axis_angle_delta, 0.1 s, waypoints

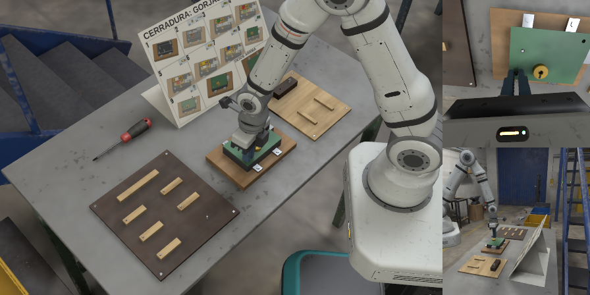R 419 -105 59, 2 2 -100, -50 -86 -3, 7. Base. Camera 415 720 1124, 6 -62 -78, -100 -9 0

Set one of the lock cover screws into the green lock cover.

position: 0.0 0.0 -0.2; rotation: -0.53 0.72 -0.45 1.6; gripper: 0.0
base: 0.0 0.0 0.0
